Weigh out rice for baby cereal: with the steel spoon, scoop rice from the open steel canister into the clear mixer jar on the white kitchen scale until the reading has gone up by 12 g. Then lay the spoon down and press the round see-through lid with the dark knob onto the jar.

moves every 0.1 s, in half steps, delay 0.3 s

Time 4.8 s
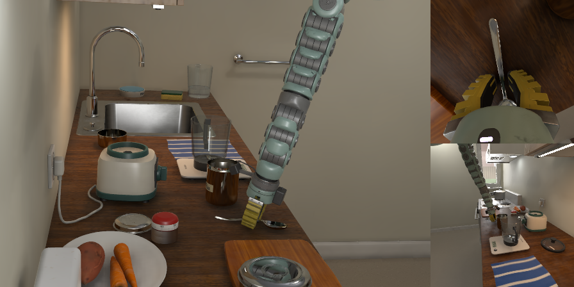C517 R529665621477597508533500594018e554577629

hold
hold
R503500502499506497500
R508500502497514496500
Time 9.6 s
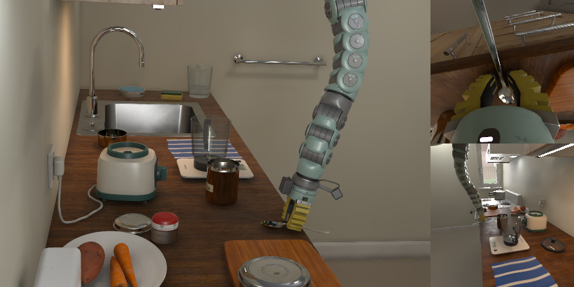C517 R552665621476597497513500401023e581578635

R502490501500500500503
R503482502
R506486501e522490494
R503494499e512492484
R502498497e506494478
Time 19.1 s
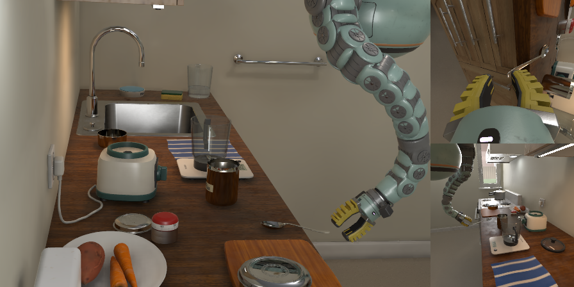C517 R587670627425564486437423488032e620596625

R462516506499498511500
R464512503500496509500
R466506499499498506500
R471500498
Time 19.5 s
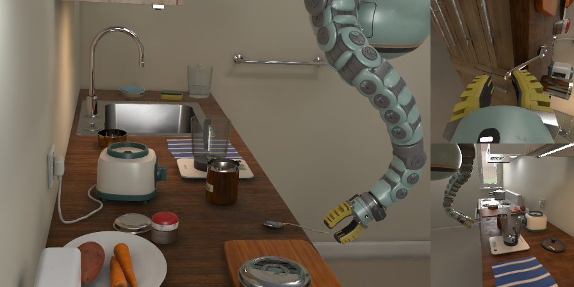C517 R581672628421559484442420488032e618600627

R480498495
R488498498
R494500499
R498500499
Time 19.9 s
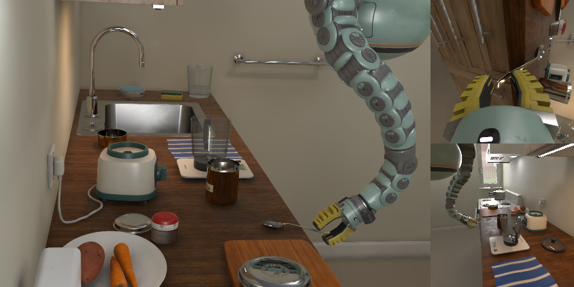C517 R575673628419556483445417488032e615603627

hold
hold
R500500500500500500468
hold
hold
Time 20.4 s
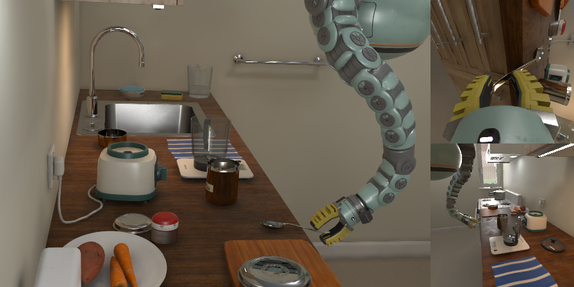C517 R574673628419556483445417488032e615603627

hold
hold
hold
hold
hold
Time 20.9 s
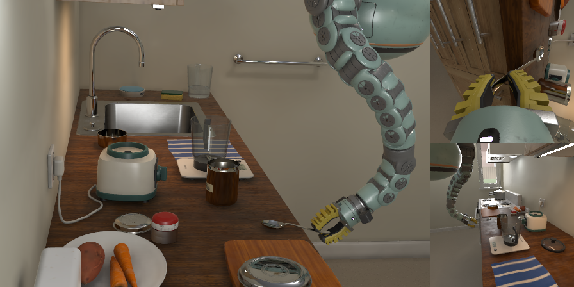C517 R574673628419556483445417488019e615603627

hold
hold
hold
hold
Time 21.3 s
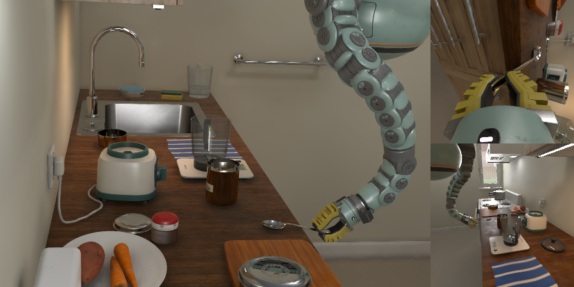C517 R574673628418554482447416488010e615603627

hold
hold
hold
R500504500
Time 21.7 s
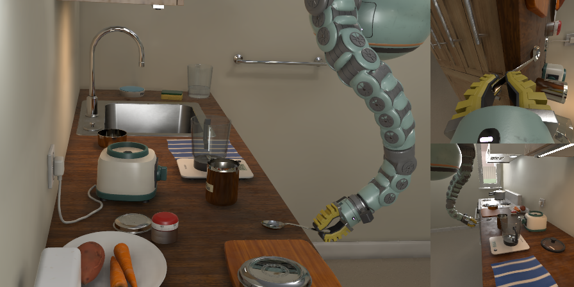C517 R574672628418554482448416489008e614604627

R502498501e501486494
R500488500e501476494
R500478500e501466494
R500468500e501458494
R500458500e504452493
R500452500e507448492
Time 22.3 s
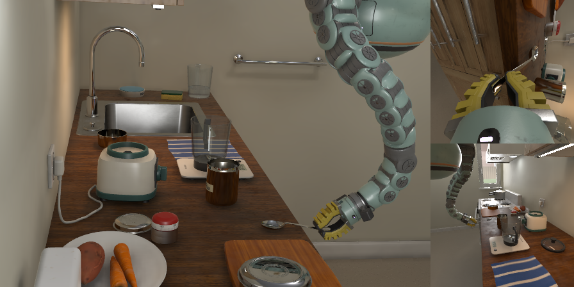C517 R574671628418554482447416488007e615602627

R501456498e505452496
R503458499e501456498
R502460501e498458499
R500462500e498460499
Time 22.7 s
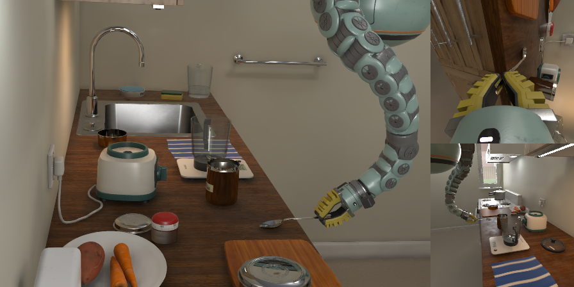C517 R573662628419556482446417488001e616592626

R500462500e500460500
R500462500e500460500
R500462500e500462500
R500462500e500462500
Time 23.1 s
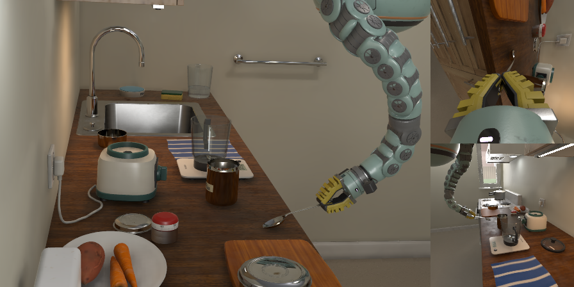C517 R574653628419556483445417488000e616583626

R500462500e500462500
R500462500e499462502
R500460500e500460500
R500460500e500460500
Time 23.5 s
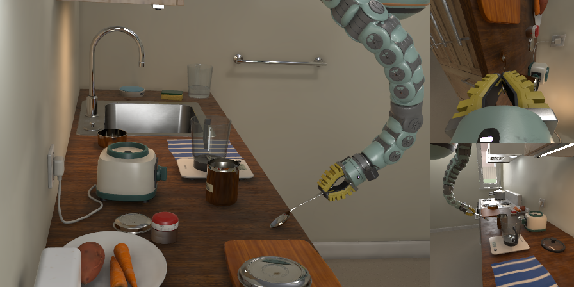C517 R574644628419556483445417488000e616574626

R500462500e498462499
R500464500e497464501
R500462500e500462500
R500460500e503460499
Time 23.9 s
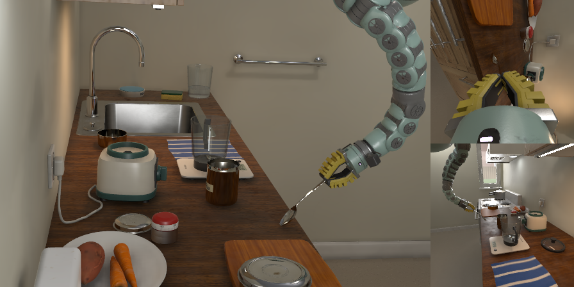C517 R574636628419557483445418488000e616566626

R500462500e500462500
R500462500e499462502
R500462500e499460502
R501460498e500460500
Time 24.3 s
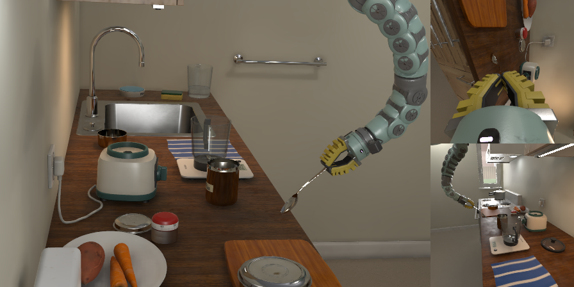C517 R574628628419557483445418488000e616558626

R500460500e500460500
R500462500e500460500
R500468500e496466503
R500476500e493474505
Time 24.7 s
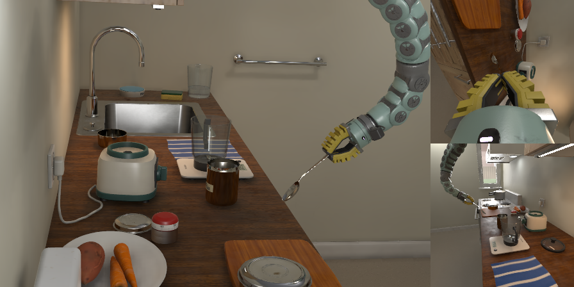C517 R574619628419557483445417488000e616549626

R500486500e494484503
hold
hold
R495496509500502504500
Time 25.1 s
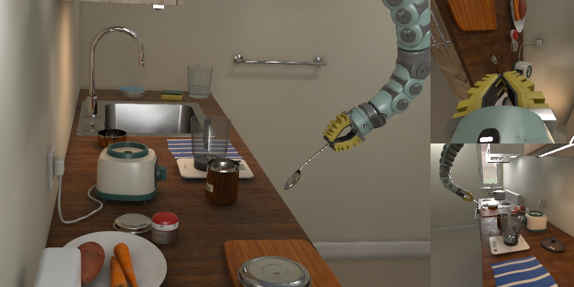C517 R574612628419557483445418488000e615542626

R487494518499506511500
R476494535499510518500
R462492547496512523500
R448492556498514520500
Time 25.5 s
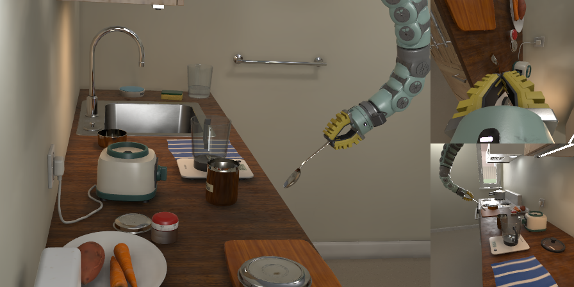C517 R573612628419556483445417488000e614542627

R437494559499514511500
R431496558500516504500
R426496559501516503500
R427496557500514500500
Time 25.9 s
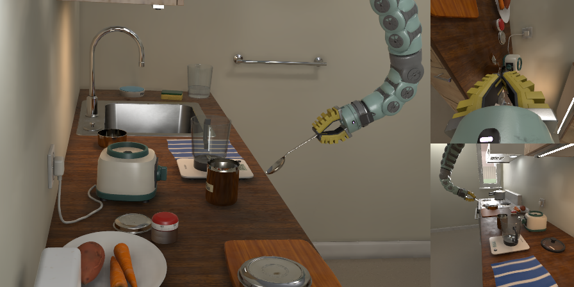C517 R566610638411544490457410494000e610547632

R432496551500512500500
R449498538500510500500
R467498525500508500500
R486498513
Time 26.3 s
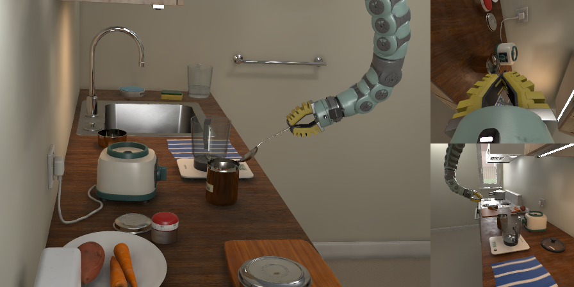C517 R550609650409541499459409498000e604550634

hold
hold
R484514516501500498500
R467530530500500496500
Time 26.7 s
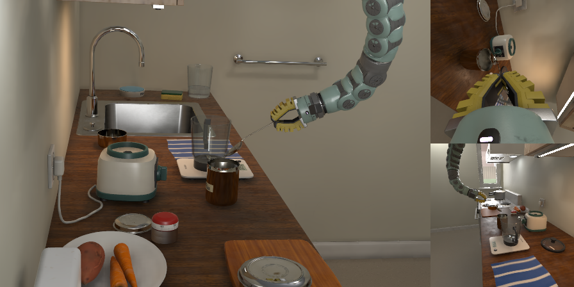C517 R542609656409541504459409501000e601551635

R465542526500498484500
R477548508499498469500
R481544501498500462500
R482534504501500462500
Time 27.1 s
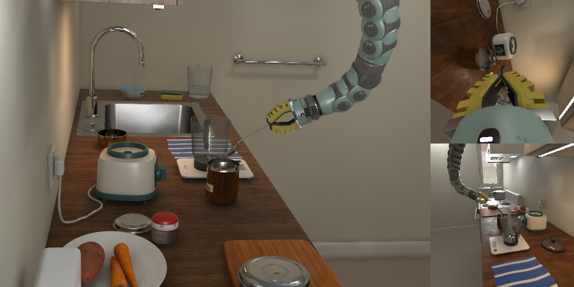C517 R539612659409542504458409501000e597554638

R486520504501500469500
R492508502500500479500e502494522
R495506502500502484500e500496521
R493506501501502487500e496498519
